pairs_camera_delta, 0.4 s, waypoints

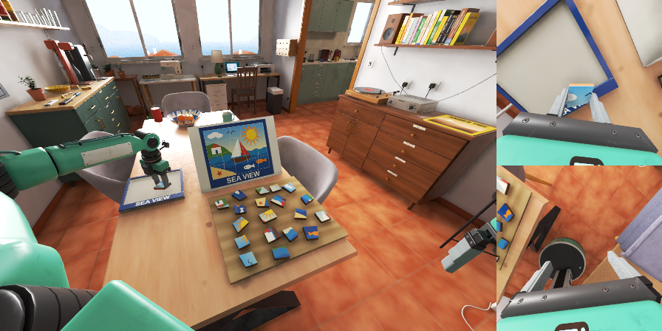R 415 190 295, 0 82 58, 91 24 -34, 110. L -374 78 770, 0 82 58, 91 24 -33, 43. Base. Camera 579, 0 -82 -58

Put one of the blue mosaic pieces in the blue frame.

R: position x=+0 y=+0 z=+0 | L: position x=-98 y=-31 z=+61 rotation rx=+0.0 ry=-20.5 rz=-14.6 grip=-12 | base forward=+0 left=+0 turn_left=+0.0
